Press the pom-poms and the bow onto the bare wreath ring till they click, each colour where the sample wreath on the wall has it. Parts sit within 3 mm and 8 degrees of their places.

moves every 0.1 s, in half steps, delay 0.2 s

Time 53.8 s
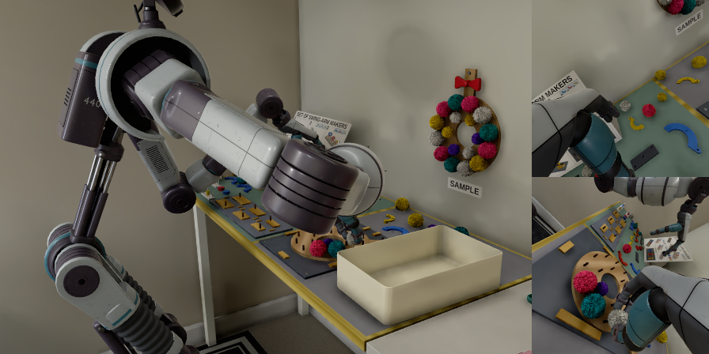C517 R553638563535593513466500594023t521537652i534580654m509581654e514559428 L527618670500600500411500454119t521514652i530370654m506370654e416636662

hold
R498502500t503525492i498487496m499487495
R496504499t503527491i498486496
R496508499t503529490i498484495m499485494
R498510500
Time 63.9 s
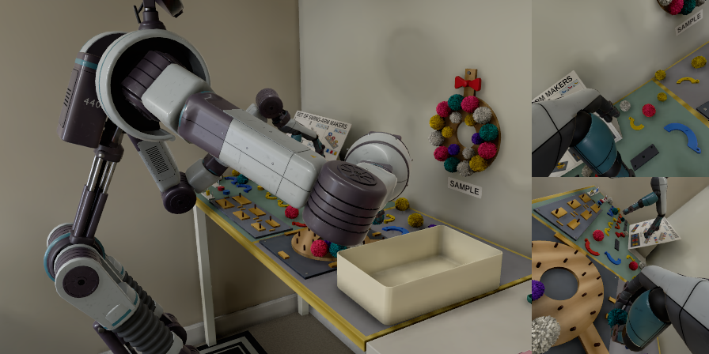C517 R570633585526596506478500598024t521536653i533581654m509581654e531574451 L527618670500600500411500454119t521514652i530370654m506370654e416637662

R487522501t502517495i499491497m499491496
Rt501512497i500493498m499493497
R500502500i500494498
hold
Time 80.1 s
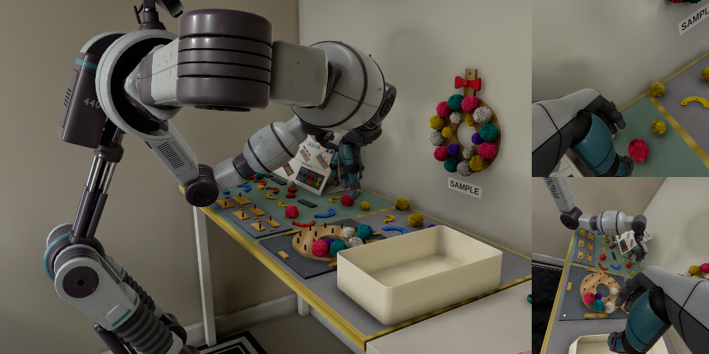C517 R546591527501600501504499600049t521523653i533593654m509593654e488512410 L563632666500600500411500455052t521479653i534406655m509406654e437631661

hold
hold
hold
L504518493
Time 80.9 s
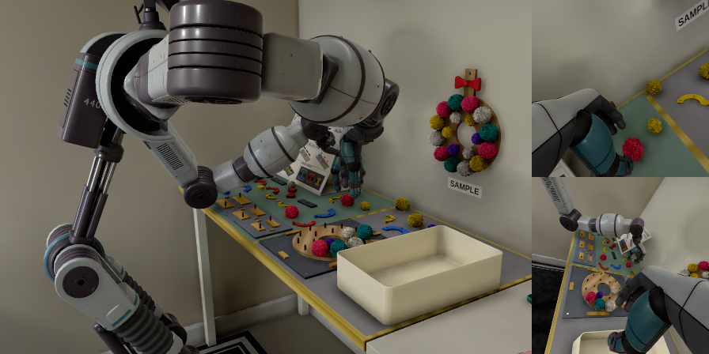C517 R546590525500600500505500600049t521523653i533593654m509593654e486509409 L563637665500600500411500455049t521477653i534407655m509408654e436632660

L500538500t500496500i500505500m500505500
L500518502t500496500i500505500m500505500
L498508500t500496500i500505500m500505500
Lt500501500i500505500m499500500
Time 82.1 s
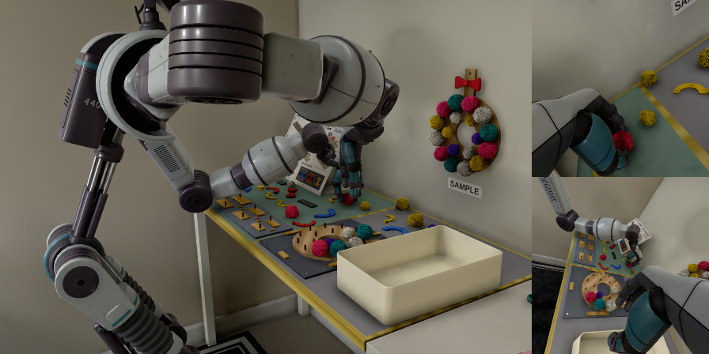C517 R546590525500600500505500600049t521523653i533593654m509593654e486509409 L564646664500600500411500454028t521467653i533418654m509418654e433634657

L498440442500514502500t501485497i499508499m499508498e519480525
L495456419500520500500t501483496i499509498m499509497e513478534
L494476407500522500500t501481495i499510497m499510497e510490510
L494492398498522502500t502479494i499511497e510504482
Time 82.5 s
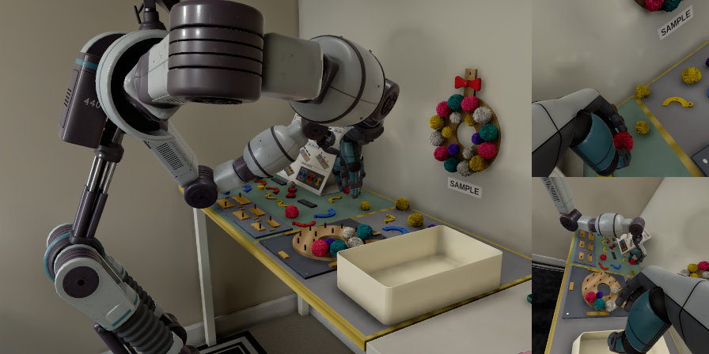C517 R546590525500600500505500600049t521523653i533593654m509593654e486509409 L563633655500600500408500462027t521466653i533419655m509419654e437631659

L494500394498522502500t502482495i499508498m500508497e510498494
L494500396500522500500t501486497i499506499m500506498e512490509
L493500400500522500500t501485496i499507498e515494499
L496502399498522502500t502483495i499508497m499508497e518492500
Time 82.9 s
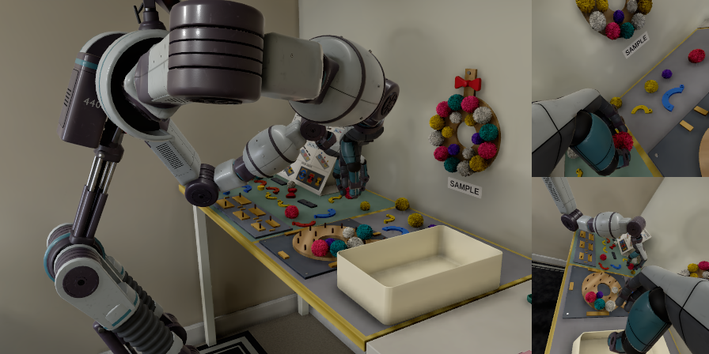C517 R546590525500600500505500600049t521523653i533593654m509593654e486509409 L562631633500600501403500477025t521466653i533420654m509420654e439630660

L496502397498522502500t502485496i499507498m499507497e523486505
L495504401498522500500t502483496i499508498m499508497e523488499
L495514409498520500500t502481495i499509498m500509497e521486507
L494522425498516500500t502480494i499510497e517488508
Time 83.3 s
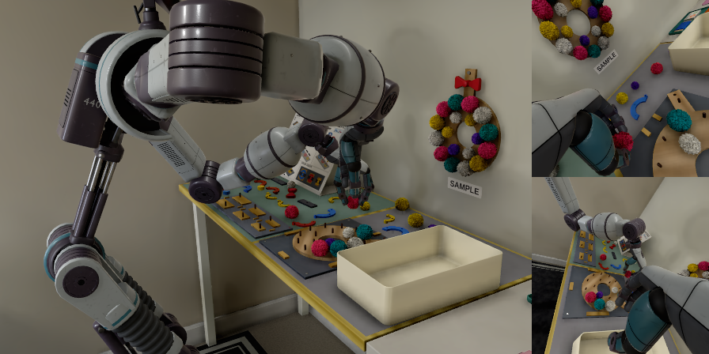C517 R546590525500600500505500600049t521523653i533593654m509593654e486509409 L560631612500600501400500493025t521465653i533420654m509420654e443628661

L496526454498512502500t502478494i499512497m500511496e503496503
L497528475e495504495
L500518492498502500500e492504498
Lt501485496i499508497m499508497e496504499
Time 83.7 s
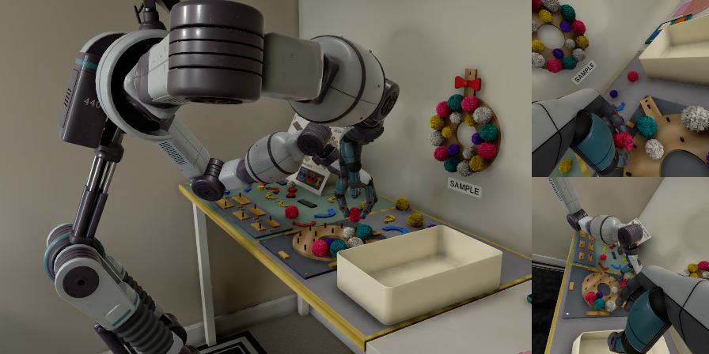C517 R546590525500600500505500600049t521523653i533593654m509593654e486509409 L559636598500600501400500504024t521465653i534421654m510420654e446626661

Li499507498m499507498
hold
Lt501483496i499509498m499509497
L503502497t502480494i499511497m499511496
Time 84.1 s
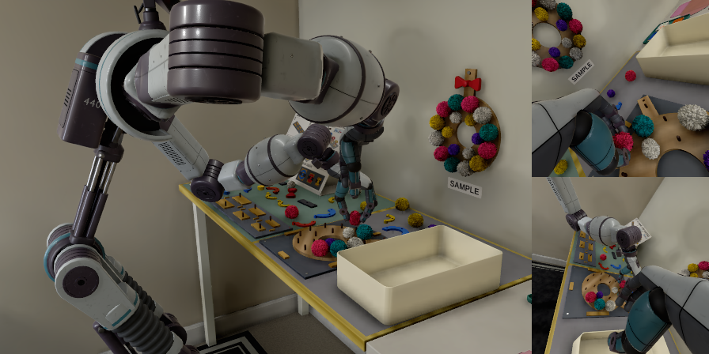C517 R546590525500600500505500600049t521523653i533593654m509593654e486509409 L559638597500600500400500505024t521465653i534421654m509420654e446627661

L504504493t502479494
L502506492t502477494i498511497m499511496
L501510496
L500510500
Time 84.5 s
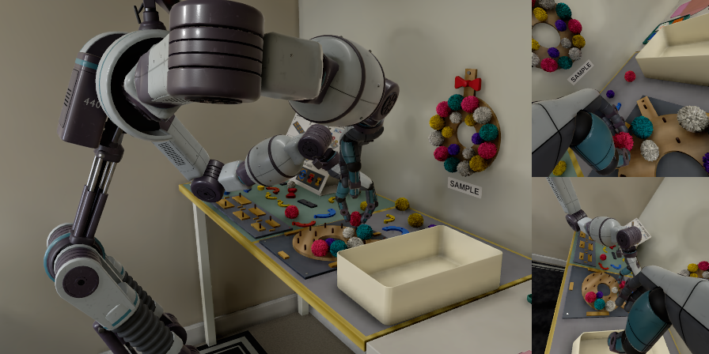C517 R546590525500600500505500600049t521523653i533593654m509593654e486509409 L560638596500600500400500505024t521465653i534421654m509421654e446627660

L500510500
L500510500
L500510500
L500512500t502477493i499513496m499512496
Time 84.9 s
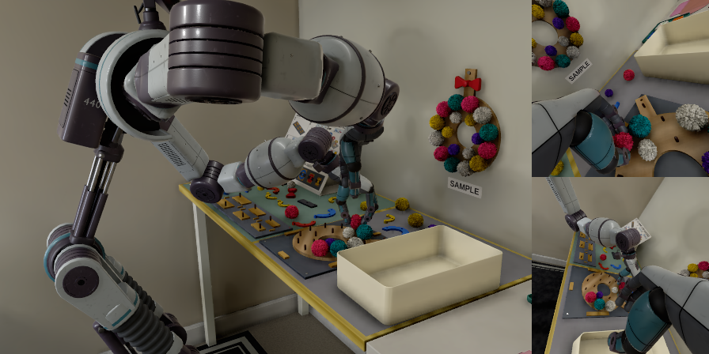C517 R546590525500600500505500600049t521523653i533593654m509593654e486509409 L560640596500600500400500504023t521464653i533421655m509421654e445627659

L498516500t503474491i499514495m499514495
L500512500
L500510500t502478493i498512496m500512495
R500500500 L498510500
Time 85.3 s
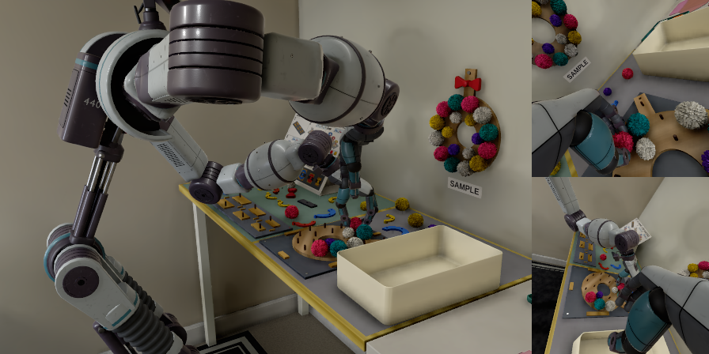C517 R546590525500600500505500600049t521523653i533593654m509593654e486509409 L560642596500600500400500505024t521465653i534421655m509420655e444628659

L498512500t503474492
L500514500t503471491i498514496m499514495
L500518500t504467489i497515495m499515494
L500522500t504466489i497516495m499516494
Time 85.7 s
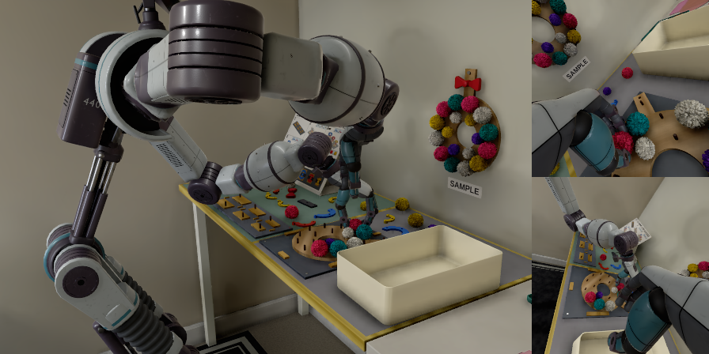C517 R546590525500600500505500600049t521523653i533593654m509593654e486509409 L560643596501600500400501504026t521467653i534421654m509420654e444628659

L500526500t504465488
L500530500
L498534500
L502502500
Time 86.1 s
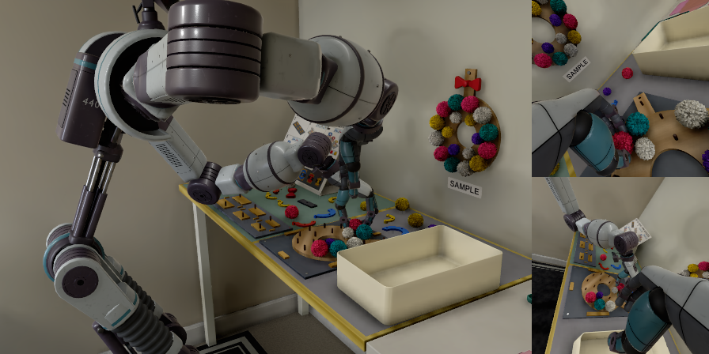C517 R545590525500600500505500600049t521523653i533593654m509593654e486509409 L560643596501600500400501505028t520468653i534420655m508420654e444628659

hold
L502504500
hold
L500504502500500500500
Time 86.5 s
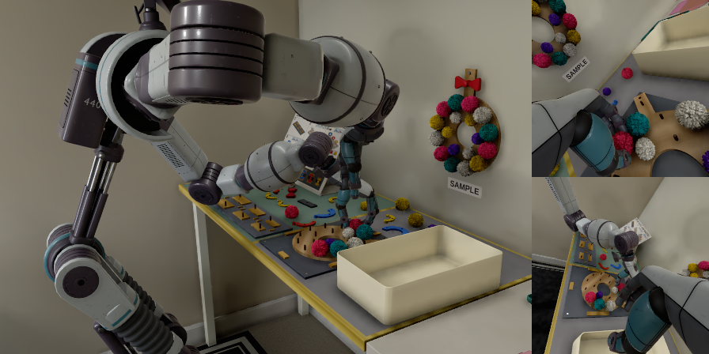C517 R546590525500600500505500600049t521523653i533593654m509593654e486509409 L560643595500600500400500505029t520469653i534420655m508419655e444628659

hold
L500500500
hold
hold
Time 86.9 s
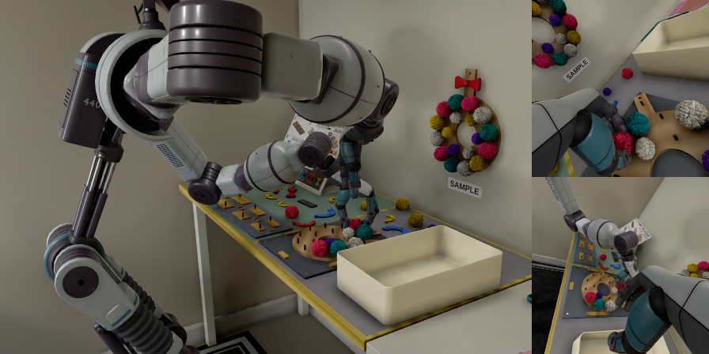C517 R546590525500600500505500600049t521523653i533593654m509593654e486509409 L560643596501600500400501505030t521469653i534419655m508418655e444628659

hold
Lt503475494i498512497m500512496
Lt500494499i500503499m500503499
R500502500 Lt500501500i500499500m500500499
Lm500499500
Li499499500
Lt500500499m500499500
Lt500503500i500497500m500497500
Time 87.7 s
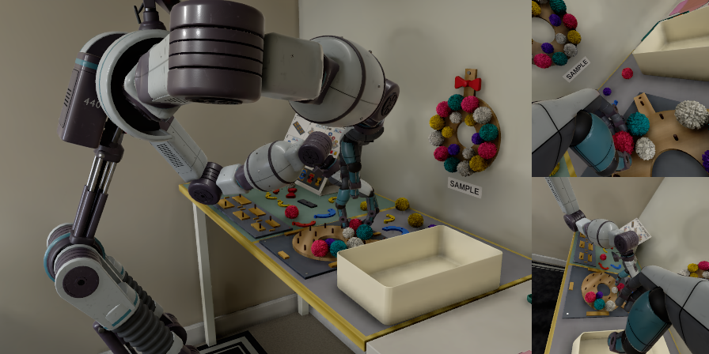C517 R546590525500600500505500600049t521523653i533593654m509593654e486509409 L560643596500600500400500505035t521472654i535417655m508416655e444628659

Lt500505499i499492499m500493499
Lt501504500i499491499m501492499
Lt501500500i499495500m501496500
L500496500i500499500m501500500
L498480500i500502500
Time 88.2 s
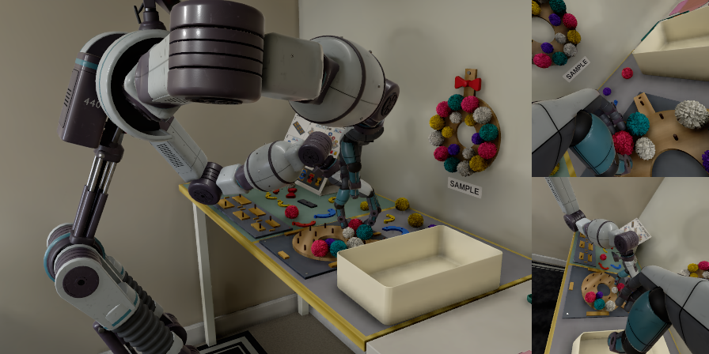C517 R546590525500600500505500600049t521523653i533593654m509593654e486509409 L560643596500600500400500505047t521476653i534409654m509409654e444628659

L502464502500502500500t500499500
L517452508500506500500
L538452514500514500500t500502500i500498500m500498500
L568466527500526502500t500503500i500496500m500496500
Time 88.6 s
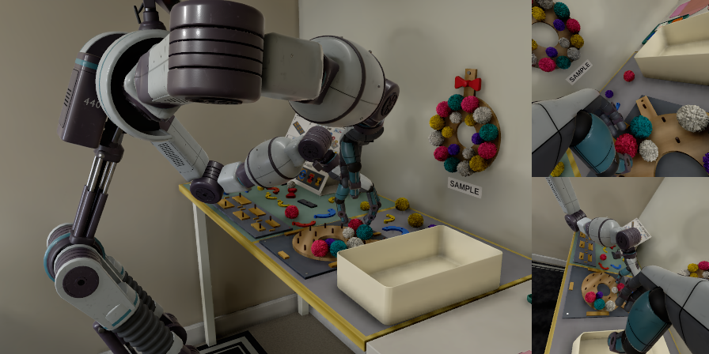C517 R546590525500600500505500600049t521523653i533593654m509593654e486509409 L560638596500600500400500506044t521474653i533410655m509410655e445627659

L592484537500534502500t500503500m500497500
L602494541500538500500
L602498541498538500500
L601500543498538500500
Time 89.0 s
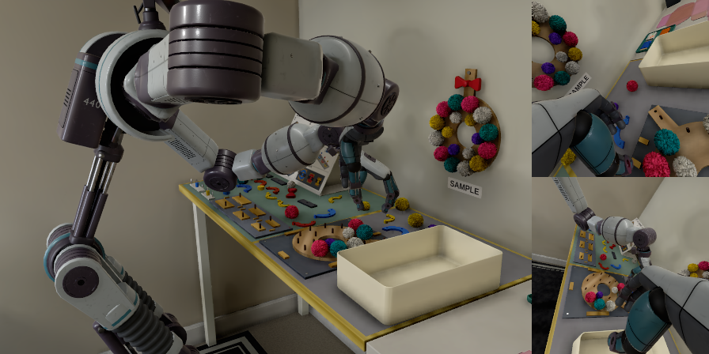C517 R546590525500600500505500600049t521523653i533593654m509593654e486509409 L576632602499600501403499526050t521477653i533407655m509407655e456619663

L599500542498538498500
L594502537498536498500
L583504532498532498500
L562504524498524498500
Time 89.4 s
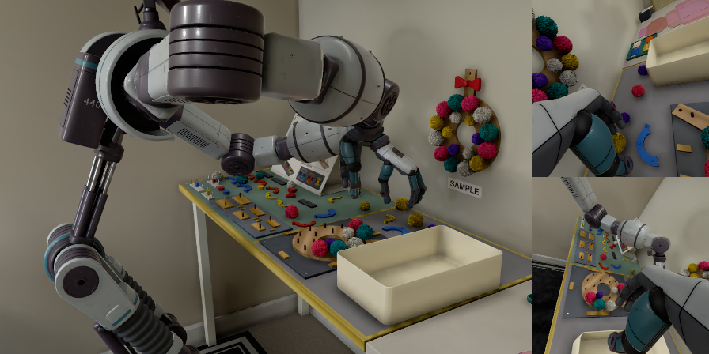C517 R546590525500600500505500600049t521523653i533593654m509593654e486509409 L597632610499600500415499552050t521477653i533406655m509406655e471606664

L539506517500514498500
L517504508
L504500501
L500500500500500500500
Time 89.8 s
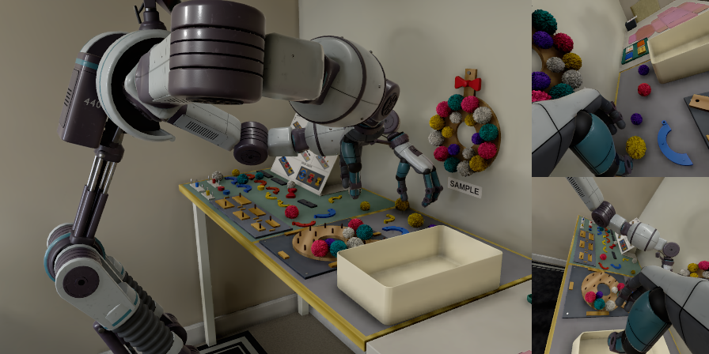C517 R546590525500600500505500600049t521523653i533593654m509593654e486509409 L609633615500600500424500565051t521477653i533406655m509406655e482595660

hold
hold
L500500500
hold
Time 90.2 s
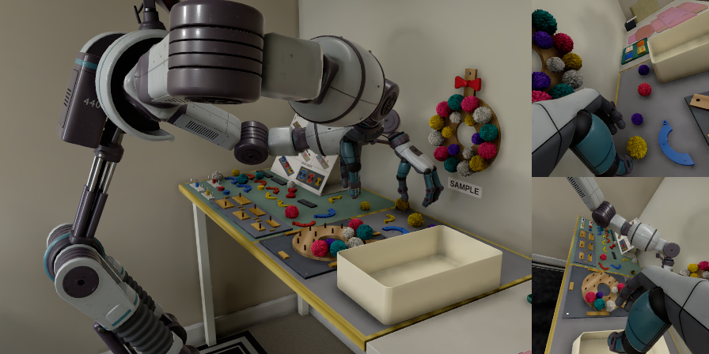C517 R546590525500600500505500600049t521523653i533593654m509593654e486509409 L609633615500600500424500565051t521477653i533406655m509406655e483595659

L499512496
L497528487t500498500i500501500m500501500
L498550483t500494500i500504500m500505500
L500562490i500505500m500505500
L499560496t500495500i500505500m500505500
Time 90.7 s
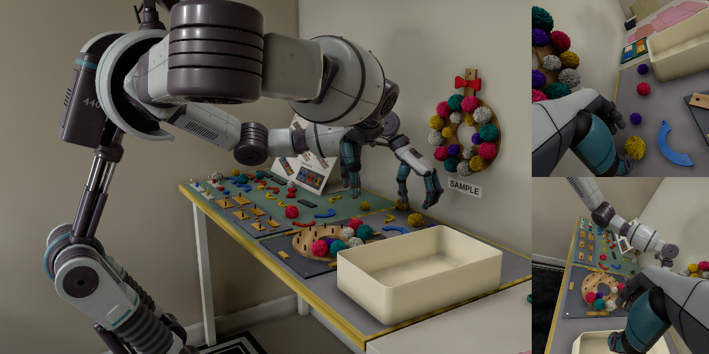C517 R546590525500600500505500600049t521523653i533593654m509593654e486509409 L609635614500600500424500565050t521477653i533406655m509407655e482596658

L498544498t500496500i500505500m500505500
L500522498t500496500i500505500m500505500
Lt500501500i500505500m500501500
Lt501494499i500502500m500503499
